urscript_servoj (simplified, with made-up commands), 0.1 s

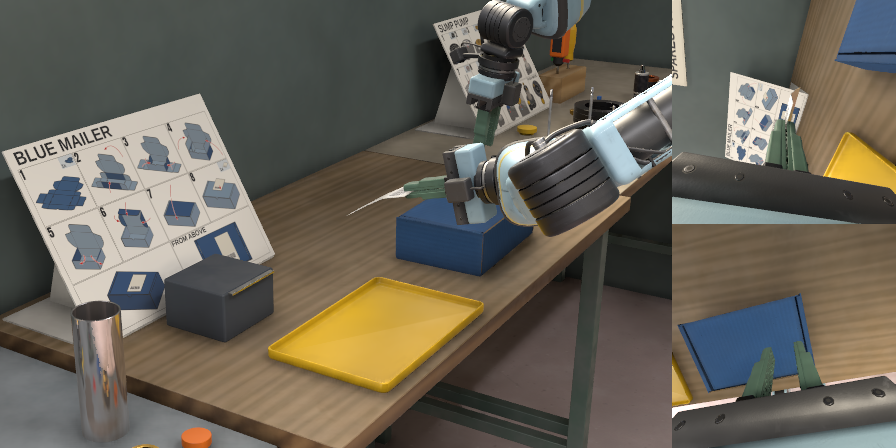R joints 120 12 -110 86 94 -70 72, 529 -22 951, 14 0 -99, 1 -100 0, 26. L joints 71 63 -87 129 -23 -68 8, 512 269 943, 96 1 -26, -26 0 -96, 0. Torso joints 457. Base. Camera -187 1602 1436, 50 -79 -34, -85 -53 0
right: servoj([2.0934, 0.2046, -1.9206, 1.4927, 1.6353, -1.2277, 1.2573])
right: rq_move(195)
left: servoj([1.2322, 1.0978, -1.5103, 2.2481, -0.4043, -1.1791, 0.1367])
left: rq_move(255)
set_torso([0.457])
set_base([0.000, 0.000, 0.0000])

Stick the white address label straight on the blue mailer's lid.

right: servoj([2.0924, 0.2050, -1.9209, 1.4930, 1.6348, -1.2268, 1.2573])
left: servoj([1.2187, 0.9211, -1.5303, 2.2806, -0.4192, -1.3828, 0.0734])
